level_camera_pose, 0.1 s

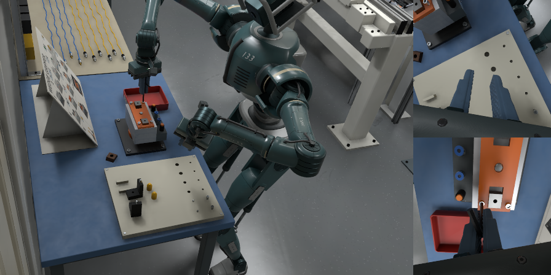R -95 1005 1405, 0 100 -1, -80 -1 -60, 5. L 70 999 1123, -17 88 45, 91 31 -26, 24. Base. Camera 1155, 9 65 76, 99 -13 0
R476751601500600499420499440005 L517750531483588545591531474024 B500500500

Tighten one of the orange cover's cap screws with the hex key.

R476752601500600500419500441000
